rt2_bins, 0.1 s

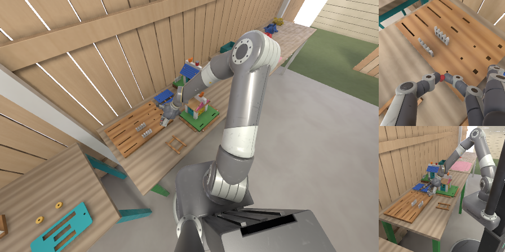R 531 227 98, 7 56 -83, 98 -18 -4, 5, tips 0 -15 175, 30 111 169, 0 13 177, -30 113 166. Base. Camera 8 142 813, 53 -11 -84, -20 -98 0

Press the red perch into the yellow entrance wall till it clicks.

0 121 120 131 116 137 107 255 128 128 128 128 127 128 128 128 128 128 125 129 128 128 128
